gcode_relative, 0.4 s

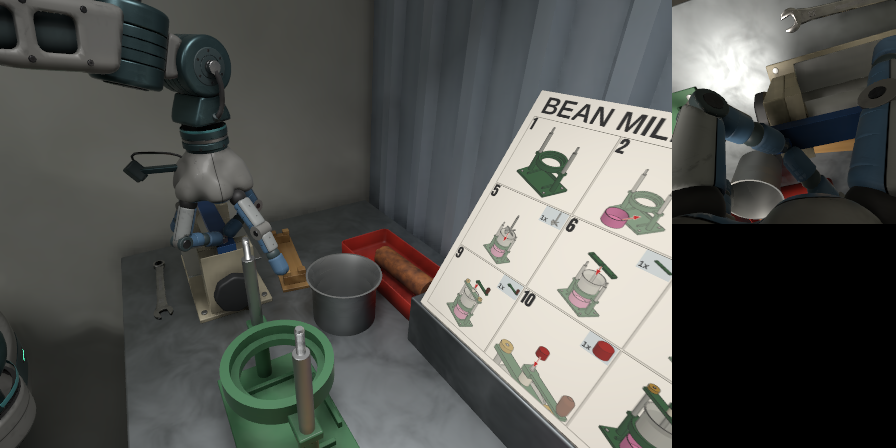R 482 -2 116, 0 -1 -100, 90 43 0, 6, tips 0 -13 126, 114 0 147, 0 13 126, -110 0 148. Base. Camera 366 -527 431, 45 75 -48, 85 -52 -2

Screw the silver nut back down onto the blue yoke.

G91 G1 X0.3 Y0.0 Z0.3 A0.0 B0.3 C32.5 S14.5
M100 (thumb) 0.0 -3.7 -0.5
M100 (middle) 0.0 4.0 0.0
M100 (ring) -0.9 0.0 -0.4
